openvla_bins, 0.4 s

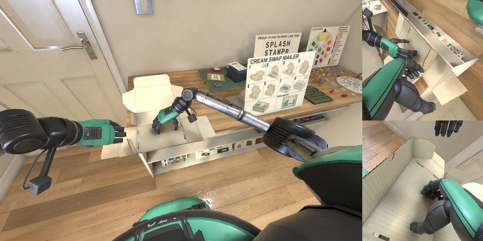R -69 47 592, -3 63 78, -97 15 -17, 70, tips 15 4 124, 21 89 125, 4 89 125, -12 90 122, -28 91 108. L -269 68 429, -42 19 89, -90 2 -43, 75, tips 15 -3 125, 21 -94 126, 3 -91 125, -13 -92 122, -28 -91 109. Base. Head -14 45. Camera 1308, 3 -63 -78

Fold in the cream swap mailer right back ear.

128 128 128 128 128 128 146 128 128 128 128 128 128 128 128 128 128 128 128 128 128 128 160 123 145 182 148 135 212 128 128 128 128 128 128 128 128 128 128 128 128 127 126 126 128 128 128 128 128
